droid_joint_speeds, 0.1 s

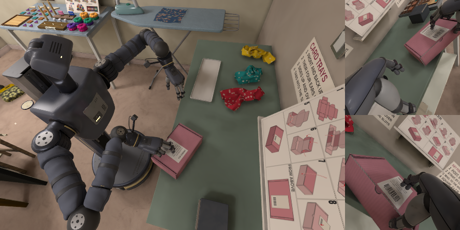R joints 84 40 -88 138 24 -94 90, 487 -85 879, 42 3 -91, 91 7 42, 80, tips 15 -1 125, 24 94 126, 6 94 125, -10 40 66, -21 39 60. L joints 102 69 -79 122 95 -68 23, 463 204 966, -1 -8 -100, -83 56 -4, 79, tips 15 0 125, 23 -94 126, 6 -94 125, -10 -40 66, -21 -39 60. Torso joints 529. Base. Camera 643 -344 1605, -19 53 -83, 96 26 -6

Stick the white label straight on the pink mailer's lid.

[-0.01, 0.10, 0.02, -0.14, 0.00, 0.21, -0.11, 0.16, 0.000, 0.000, 0.000, 0.000, 0.000, 0.000, 0.000, 0.000, 0.000, 0.000, 0.000, 0.000, 0.000, 0.000, 0.000, 0.00, 0.01, 0.00, 0.00, 0.00, 0.00, 0.00, 0.17, 0.000, 0.000, 0.000, 0.000, 0.000, 0.000, 0.000, 0.000, 0.000, 0.000, 0.000, 0.000, 0.000, 0.000, 0.000, 0.000, 0.000, 0.000, 0.00]
